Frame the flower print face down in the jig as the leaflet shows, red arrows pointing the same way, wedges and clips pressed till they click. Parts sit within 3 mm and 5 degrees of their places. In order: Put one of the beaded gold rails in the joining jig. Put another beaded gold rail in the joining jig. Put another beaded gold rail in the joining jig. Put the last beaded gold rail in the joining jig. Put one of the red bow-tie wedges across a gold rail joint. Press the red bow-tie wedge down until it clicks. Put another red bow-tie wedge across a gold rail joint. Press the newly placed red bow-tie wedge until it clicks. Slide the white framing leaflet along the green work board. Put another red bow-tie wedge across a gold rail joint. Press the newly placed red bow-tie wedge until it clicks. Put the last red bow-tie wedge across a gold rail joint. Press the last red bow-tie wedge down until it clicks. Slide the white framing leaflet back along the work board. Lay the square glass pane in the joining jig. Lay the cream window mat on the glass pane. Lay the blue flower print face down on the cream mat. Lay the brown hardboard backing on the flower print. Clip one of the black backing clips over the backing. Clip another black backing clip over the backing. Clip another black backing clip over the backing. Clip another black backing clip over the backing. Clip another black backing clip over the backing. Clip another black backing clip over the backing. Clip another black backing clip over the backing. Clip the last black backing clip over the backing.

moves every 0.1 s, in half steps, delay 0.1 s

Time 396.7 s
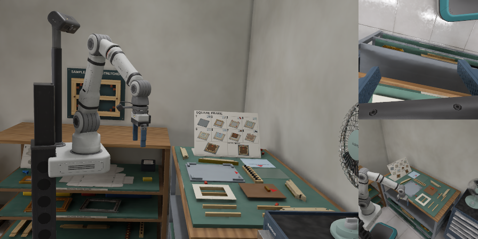C509 R462587602500600500462500592110e404484660

hold
B500500497
B500500490
B500500478
B501500463
R498500498 B501500448
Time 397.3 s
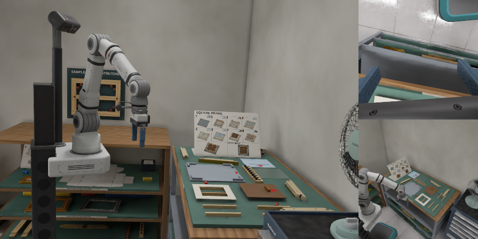C509 R461587600500600500464500593110e404484660

B501500435
B500500423
B501500412
R500500500 B501499401
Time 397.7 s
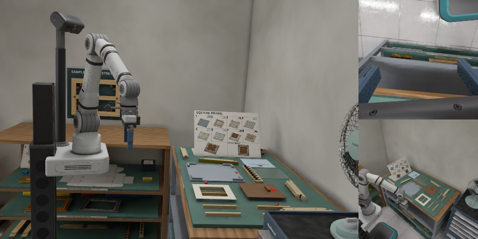C509 R450587590500600500476500597110e402484656

R498500498 B502499392
B502500387
R498500500500502500500 B502500383
B502499381
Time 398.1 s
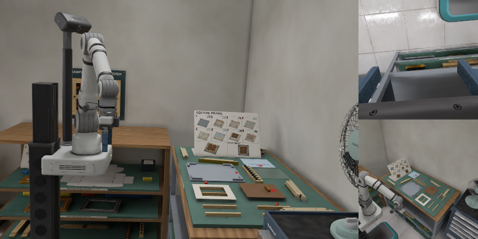C509 R430587575500600500497500600110e398484650

B501500381
B501501383
B502498388
B503498394
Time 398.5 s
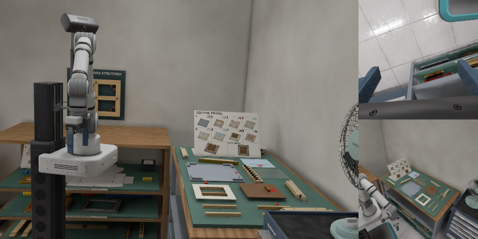C509 R404587564500600500522500598110e392484645

B499503405
B500500415
R502500498 B501498427
R505506490 B499501440
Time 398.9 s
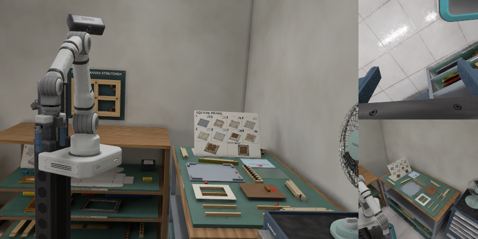C509 R382587558500600500541500591110e386484640

B499501451
R500498504 B500499465
R504504492500498500500
R504500500500498500500 B504500492
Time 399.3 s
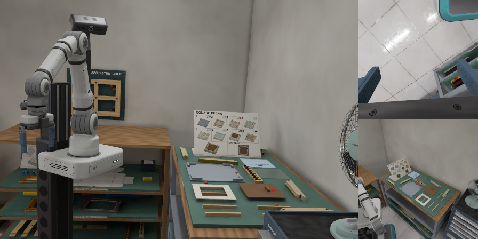C509 R372588557500600500549500587110e382484639

B511500505
B520500520
B528501536
R504498502 B535502552
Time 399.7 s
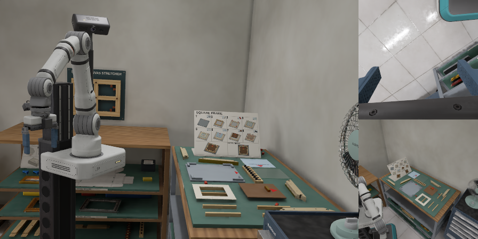C509 R378587555501600500548500588110e386484637

R504500500 B541503566
B547503575
R502500500 B552504582
R504500500 B554504587
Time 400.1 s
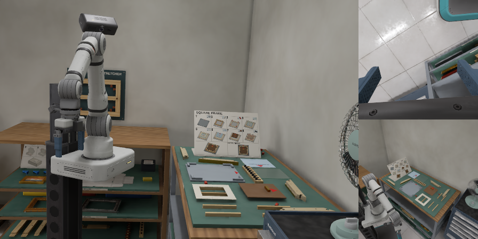C509 R410587550500600500536500593110e405484632

B556505592
B555507595
B553507593
B549508587
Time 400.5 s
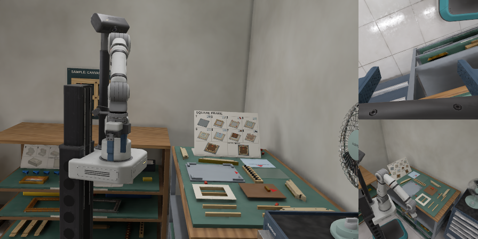C509 R454587548500600500518500598110e433484628

B546510573
B540510559
B531508546
R490500493 B525512524
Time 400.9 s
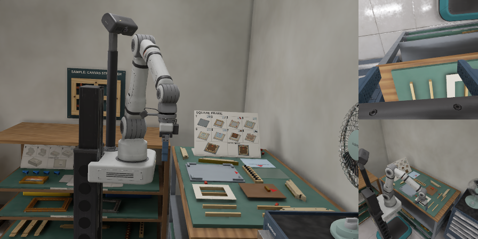C509 R495587556500600500496500600110e458484630

B517513509
R496498502 B508513501
R490500495
hold
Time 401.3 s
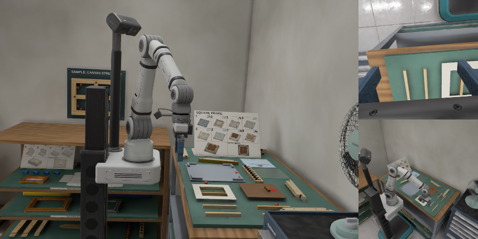C509 R504587558500600500493500600110e468484631

hold
hold
hold
hold
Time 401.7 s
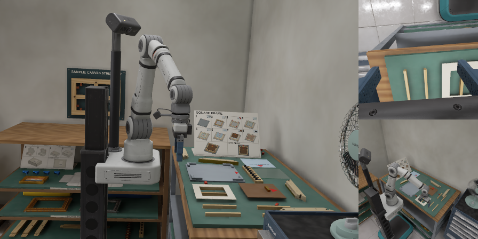C509 R504587558500600500493500600110e468484631

hold
hold
R522506501500500498460 B500500500
R548514501500500498460
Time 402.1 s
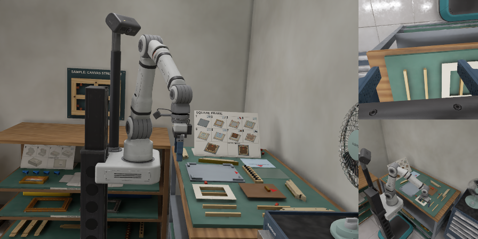C509 R504587558500600500493500600110e468484631

R580524501500500496460
R604530499500498496500
R618534500500498494460
R626536502500500494461
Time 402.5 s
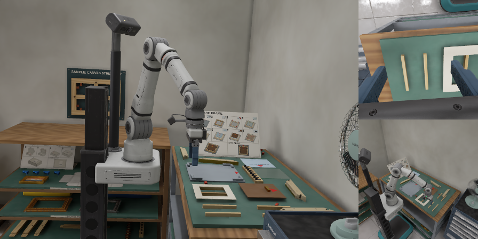C509 R522592558503600500492500600087e474486626

R626536502501500492500
R628534502501500492500
R626536500501498492500
R628536500501498492500
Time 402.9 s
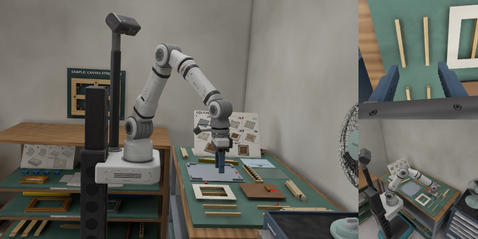C509 R548600559507600501492499600052e488493619

R628536500499500492500
R628536502499500492500
R626536502
R626536500501498492500
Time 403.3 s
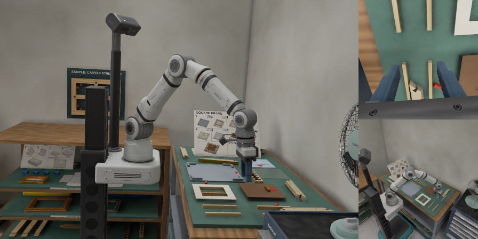C509 R574608560511599501491500600052e503504613

R628536500501498492500
R628536500501500492500
R628536500501500492500
R626536500501500492500
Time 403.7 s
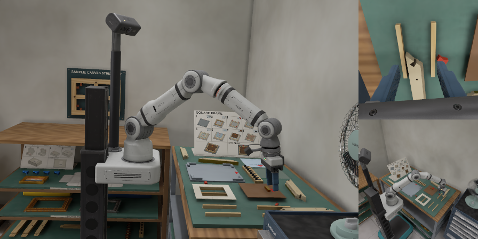C509 R600615560515599502490500600052e519519609

R624534500501498492500
R616532497
R594526498500500494500
R566518498
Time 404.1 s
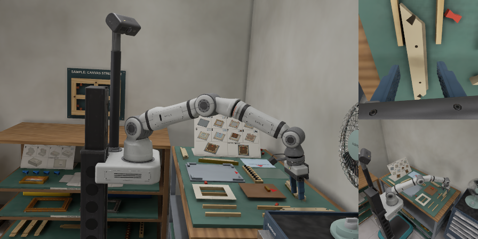C509 R625622560518598502489500599052e534543607

R534506500
R510502499
hold
hold
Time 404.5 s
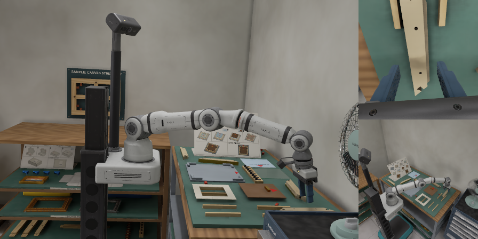C509 R631624561520598502490500599052e539558606

hold
hold
R500518500
R500536502498500498500
R500552504
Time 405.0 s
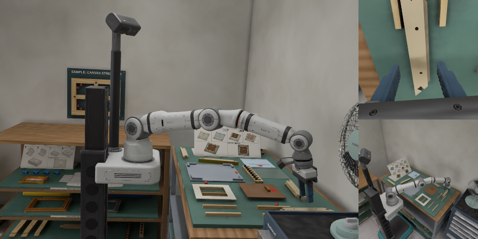C509 R631625561521598502490500599052e539558606

R502552504
R500550502
R500542500500500500469
R498522500
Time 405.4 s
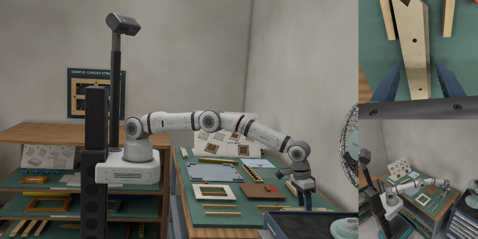C509 R631635561521598502490501599052e540560606

R500508500
hold
hold
hold
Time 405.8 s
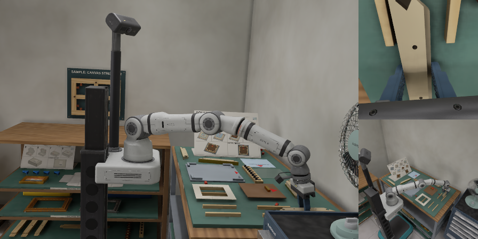C509 R631638561521598502490500599035e540562606

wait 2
R500478500
R498452502
R493422514
R486412529500496500500
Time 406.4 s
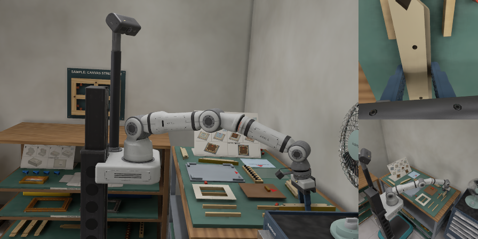C509 R631632561521598502490501599035e540559607

R476422555500482500500
R465446580500466500500
R453472601500456500500
R447488615500452500500
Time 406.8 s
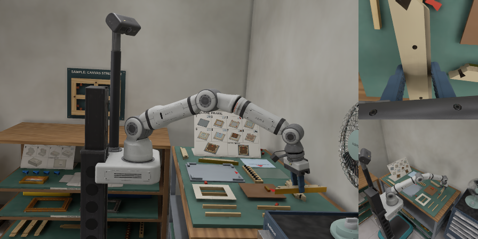C509 R625619574521598505474501597035e535538612

R442496621500452502500
R442496621500454502500
R444496621500454502500
R444498621502454502500
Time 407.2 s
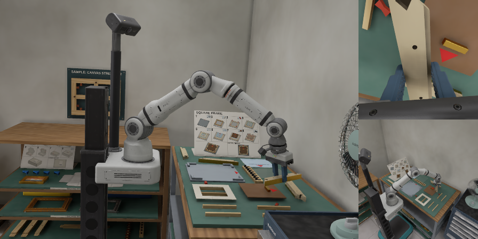C509 R614618598519598511444502583035e528519624

R444498621502454502500
R442496619500454502500
R442496621500454500500
R442496621502456502500
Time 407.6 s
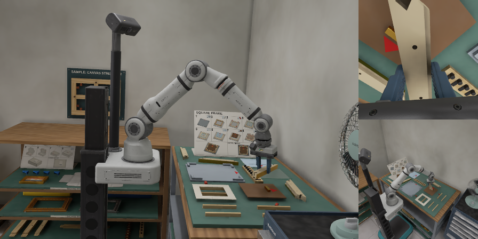C509 R602617623513598516420502560035e522508635

R444496619502456502500
R444496617500454502500
R444496619500454500500
R444496619500454500500
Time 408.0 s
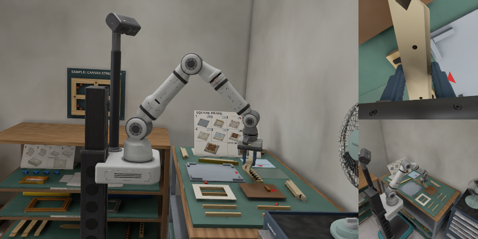C509 R590617648507598519405501531035e516501646

R445496615502456502500
R447496607502458502500
R458498586500466500500
R470498558500476500500
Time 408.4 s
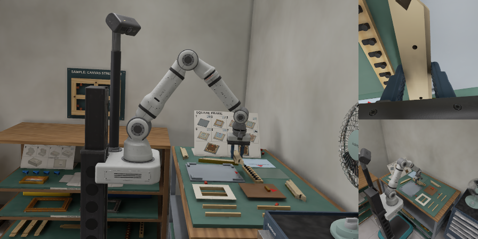C509 R579616671501598520400501500035e510496656

R486498529
hold
hold
hold
R500522500
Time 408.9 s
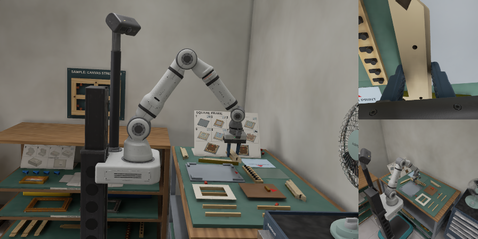C509 R576616676499598520400501493035e508495660

R500544500502500500500
R500564500
R500568500502500500500
R500564500
